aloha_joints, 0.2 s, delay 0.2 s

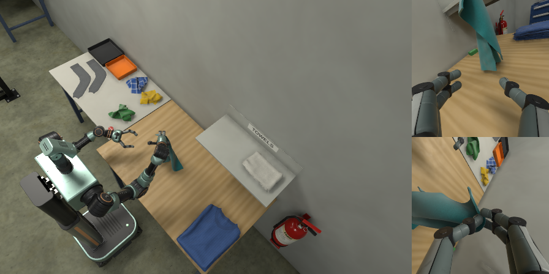R joints 39 -5 111 34 -106 -25, 602 -73 385, 52 61 -60, 39 46 80, 0, tips 0 -4 141, 12 8 144, -12 9 146. L joints -11 15 120 68 -53 17, 496 118 190, 63 -72 -29, -77 -53 -34, 68, tips 0 43 146, 12 -42 146, -12 -42 147. Torso joints 751. Base. Camera 58 -807 1944, 41 30 -86, 71 -69 10
[-0.193, 0.265, 2.089, 1.182, -0.930, 0.303, 0.54, 0.000, 0.043, 0.146, 0.012, -0.042, 0.146, -0.012, -0.042, 0.147, 0.673, -0.086, 1.937, 0.600, -1.843, -0.438, 0.00, 0.000, -0.004, 0.141, 0.012, 0.008, 0.144, -0.012, 0.009, 0.146, 0.751, 0.000, 0.000, 0.000]

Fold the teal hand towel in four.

[-0.160, 0.172, 1.975, 1.234, -0.947, 0.348, 0.55, 0.000, 0.044, 0.146, 0.012, -0.044, 0.147, -0.012, -0.043, 0.147, 0.721, -0.066, 1.949, 0.654, -1.824, -0.390, 0.00, 0.000, 0.017, 0.127, 0.012, -0.012, 0.134, -0.012, -0.014, 0.133, 0.751, 0.000, 0.000, 0.000]
